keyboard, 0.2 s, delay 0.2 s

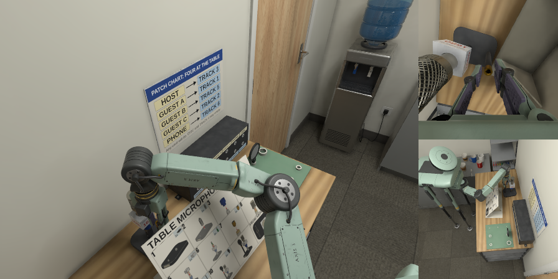R -195 653 405, 0 100 0, 95 0 -32, 26. Base. Camera 828, -4 64 77, 100 6 0

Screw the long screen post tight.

> d1 f1 q23
